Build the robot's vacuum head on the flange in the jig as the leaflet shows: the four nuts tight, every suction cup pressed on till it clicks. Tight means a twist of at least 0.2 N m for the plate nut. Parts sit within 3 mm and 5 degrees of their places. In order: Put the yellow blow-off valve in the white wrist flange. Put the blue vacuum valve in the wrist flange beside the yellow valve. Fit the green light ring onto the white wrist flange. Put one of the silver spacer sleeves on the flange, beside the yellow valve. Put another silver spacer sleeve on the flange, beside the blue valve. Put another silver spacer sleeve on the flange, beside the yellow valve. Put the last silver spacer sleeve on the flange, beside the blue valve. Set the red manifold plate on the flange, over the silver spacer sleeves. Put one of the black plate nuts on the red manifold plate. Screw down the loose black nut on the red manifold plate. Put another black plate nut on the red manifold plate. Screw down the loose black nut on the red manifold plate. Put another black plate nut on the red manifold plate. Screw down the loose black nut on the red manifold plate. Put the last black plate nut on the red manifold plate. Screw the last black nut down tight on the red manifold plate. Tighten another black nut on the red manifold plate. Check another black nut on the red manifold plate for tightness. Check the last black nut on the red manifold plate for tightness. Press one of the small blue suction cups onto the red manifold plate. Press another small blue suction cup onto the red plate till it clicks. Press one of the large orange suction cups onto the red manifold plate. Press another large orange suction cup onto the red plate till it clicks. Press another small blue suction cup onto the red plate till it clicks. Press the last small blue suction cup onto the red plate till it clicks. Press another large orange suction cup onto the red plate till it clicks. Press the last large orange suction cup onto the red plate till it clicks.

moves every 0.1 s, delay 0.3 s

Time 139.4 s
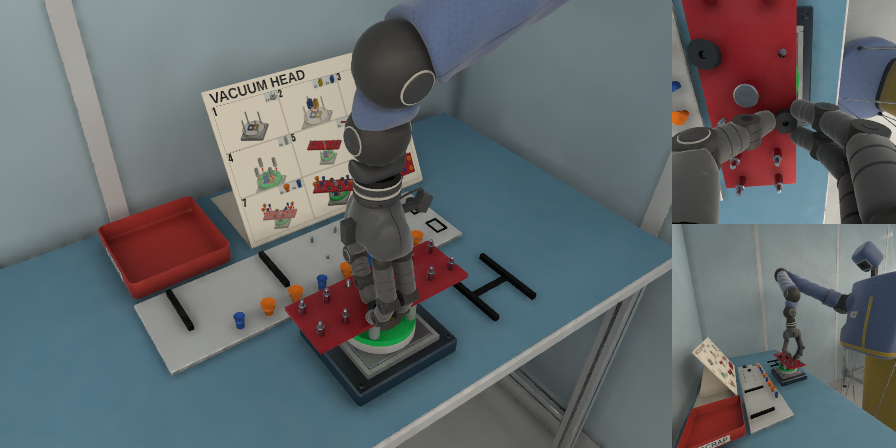C539 R513654398503600496553495415015t500479675i515516677m485518677e603513423

R499499497500454500500
R499499497500464500500t500502499
R498500498500476500500e493496496
R498500499500488500500
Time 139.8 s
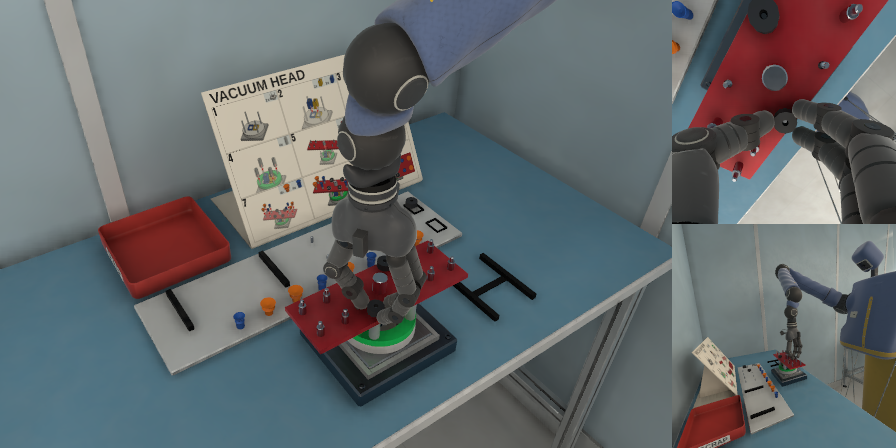C539 R513654397505600499594495465017t500479675i515518677m485520677e598508420

R499499499500496500500
hold
hold
Rt500495502i500502501m500499501
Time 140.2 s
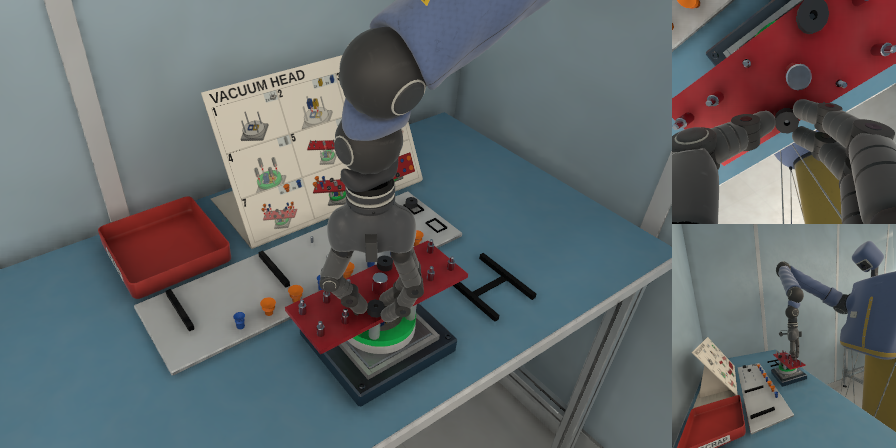C539 R512655397505600500600495496017t500480674i515519677m485520677e595505418

R499498498m500498501
Rm500497501
Rm500496500
Rm500495500
Rt500502500i500498499m500498499
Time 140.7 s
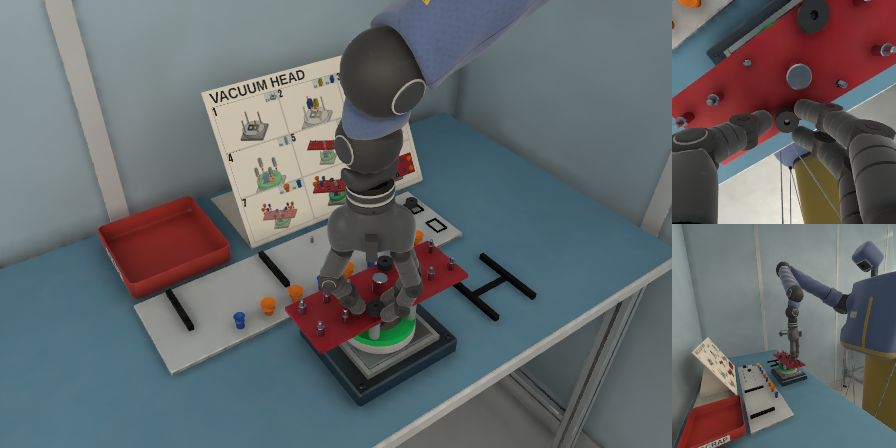C539 R512654397505600500600495496021t500476676i515520678m485519678e595505418

Rt500511497i500491497m500492497
Rt500519492i500484494m500485493
Rt500520491i500483493m500483492
Rt500519492i500482493m500483493
Rm500484494
